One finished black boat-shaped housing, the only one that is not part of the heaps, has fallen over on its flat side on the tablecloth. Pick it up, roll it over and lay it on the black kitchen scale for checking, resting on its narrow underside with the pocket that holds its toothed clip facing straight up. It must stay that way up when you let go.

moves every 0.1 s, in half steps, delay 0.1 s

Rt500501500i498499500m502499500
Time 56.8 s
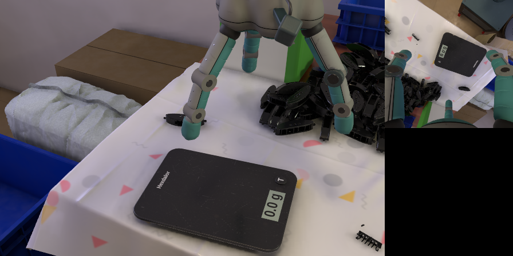C536 R520578371500600500412500547184t500395679i591552679m409552679e450465303

hold
Rt500527508i497499500m503499500
Rt500528508i497498500m503498500
Rt500528507i496498500m504498500
Rt500533502i496497500m504497500
Rt500536498i495497500m505497500
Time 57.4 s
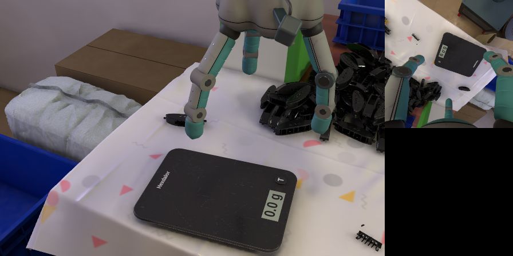C536 R520578371500600500412500547158t500430688i585549679m415549679e450465303

Rt500536495i494497500m506497500
Rt500535490i494496500m506496500
Rt500533486i494496500m506496500
Rt500531483i494496500m506496500
Rt500529480i494496500m506496500
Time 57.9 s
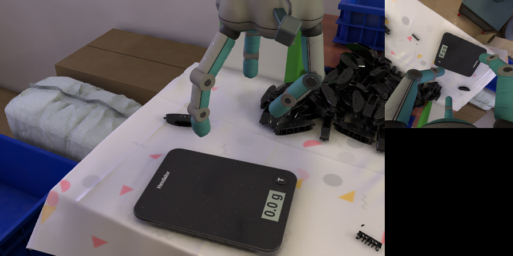C536 R520578371500600500412500547105t500488672i576543679m424543679e450465303

Rt500525479
Rt500516486i497499499m503499499
R493504518500504500500t500509493
R481512545500512500500t500507495
R472520560502522502500t500509489
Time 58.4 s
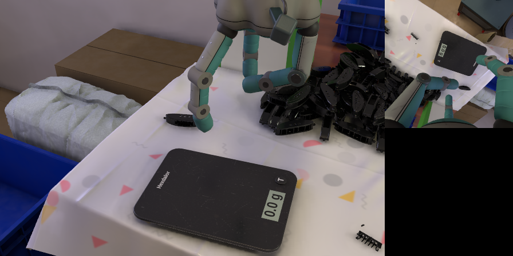C536 R519579374500600500413500549099t500514653i571541679m429541679e450465304

R470524560504532504500t500510490
R471526554506536506500t500509490
R473526549508536508500t500509489
R475524543510536509500t500507490
R478524539510536507500t500505492
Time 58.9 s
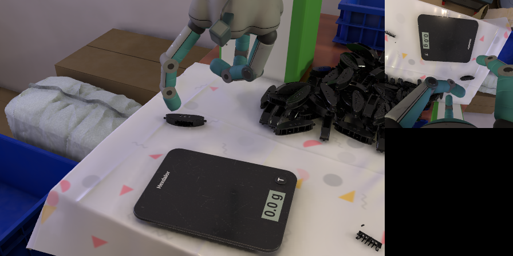C536 R511586391495600506435492576109t500530635i571541678m429541678e450472313

R476526537510536507500t500503494
R476526537512536507500
R476526535514536505500t500501496
R476528533514536505500t500501496
R476528533512536505500
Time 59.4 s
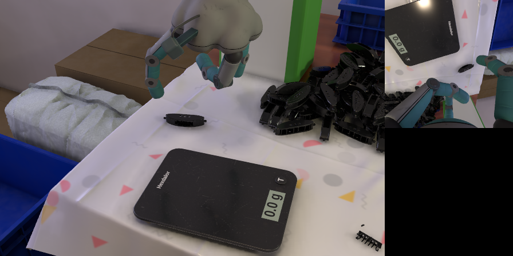C536 R504594401493598518465481592112t500533627i571541678m429541678e449474315

R476530535512536505500t500501496
R474532537514536503500
R474534537516536501500t500500497
R474540537514536501500t500500499
R474546539514534499500t500500501
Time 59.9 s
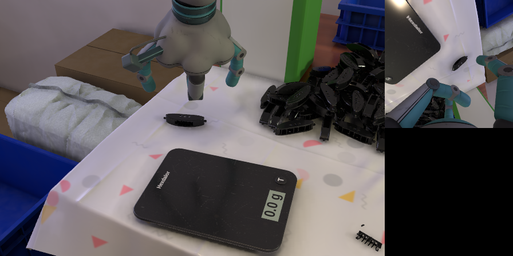C536 R497603411499595531499469595112t500534622i571541678m429541678e446476318

R476552537512530499500
R480554533510522499500
R487540523506512498500
hold
R500502500502500500500
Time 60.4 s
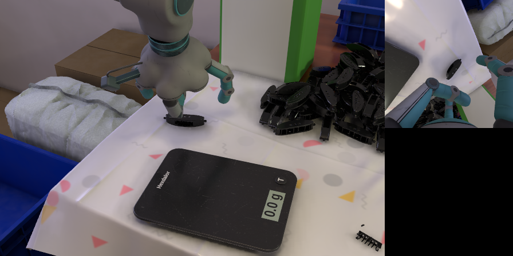C536 R493614419506593536515463592112t500534624i571541678m429541678e443481323

hold
hold
R500504500
R498524502500502500500
R498542502
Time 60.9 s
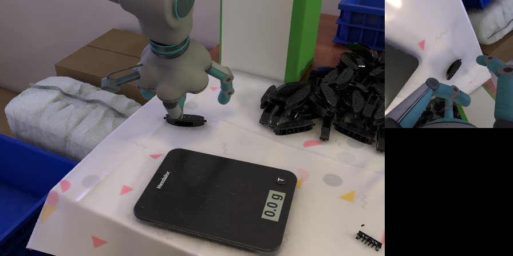C536 R493616419506593537515462591112t500534624i571541678m429541678e443482324

R498542500
R500530502
R500520502
R500514500
hold
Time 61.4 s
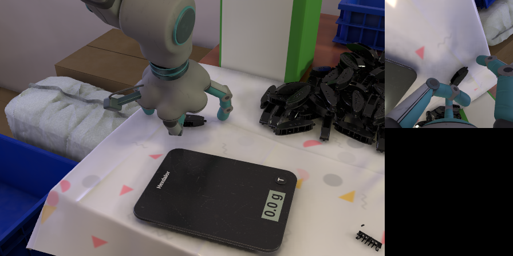C536 R493624419506593537515463591112t500534624i571541678m429541678e444487327

R500502500
hold
hold
Ri491494501m509494501
Ri490494501m510494501
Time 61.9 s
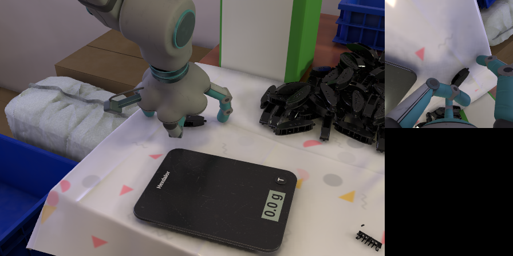C536 R493625419506593537515462591112t500534624i571541678m429541678e444487327

Ri490494501m510494501
Ri490494500m510494500
R500500498i490494500m510494500
Ri490494500m510494500
Ri491494499m510494499
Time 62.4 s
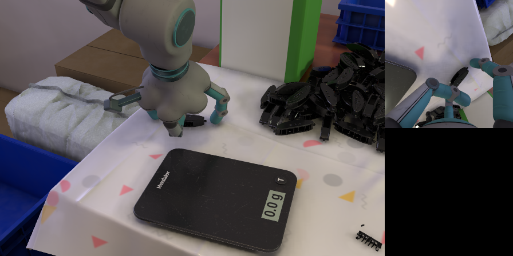C536 R493624419506593537515462591088t500534624i555532679m445532679e444487327

Ri491493499m509493499
Ri491493499m509493499
Ri492494499m508493499
hold
hold
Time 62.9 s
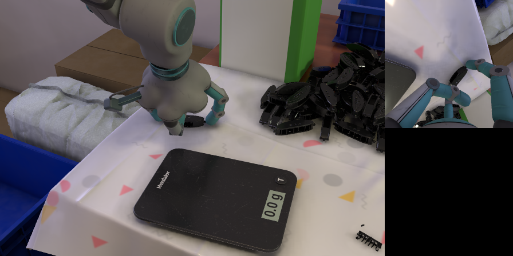C536 R493623419506592538515462591078t500534624i550527679m451527679e444487327

R498500496
R498490496
R500478500492502502500i493498499m507498499
R500464504484500503500i493499499
R500454504480500505500
R502452502478500503500
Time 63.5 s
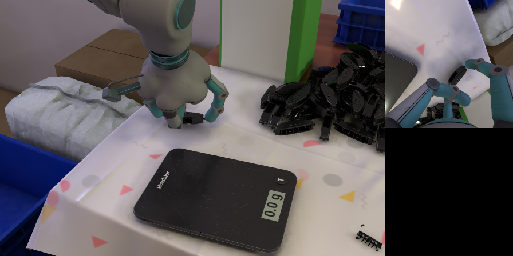C536 R493619419505595532516467593077t500534624i550525679m451524679e444485326

R502468500486500501500
R500490500494500502500
R500500500
hold
R500498496498500500500
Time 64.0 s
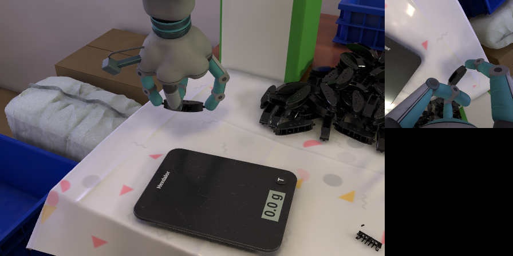C536 R493613419504598522517478596077t500534624i550525679m451524679e443485327

R505486482488494501500
R510472467478490503500
R515466457470486504500
R515468453466484504500
R515472451464484504500
